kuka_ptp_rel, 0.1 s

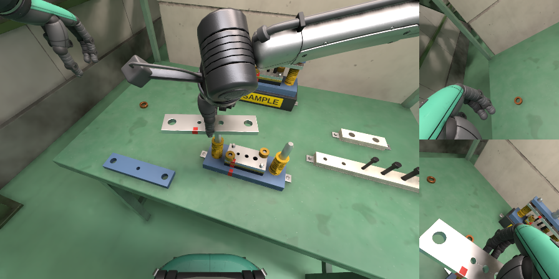R joints 120 30 -101 127 69 -83 101, 410 -1 186, 1 1 -100, 100 -1 1, 44, tips 16 17 125, 24 75 125, 6 75 125, -10 43 56, -22 42 51. L joints 92 70 -64 112 -108 82 -140, 521 287 260, -1 0 -100, -100 0 1, 45, tips 15 -16 124, 24 -77 125, 6 -77 126, -10 -40 66, -21 -40 59. Torso joints 240. Base. Head 0 44. Camera 137 0 465, 62 0 -78, 0 -100 0

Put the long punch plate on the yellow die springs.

R: PTP_REL {A1 0.01, A2 -0.19, A3 0.03, A4 -0.08, A5 0.04, A6 -0.08, A7 0.07}
R: GRIP(28.7)
L: PTP_REL {A1 -0.04, A2 0.16, A3 0.02, A4 0.03, A5 0.08, A6 -0.11, A7 -0.09}
L: GRIP(45.2)
SET_base({forward 1.8, left 5.5, turn_left -3.22})
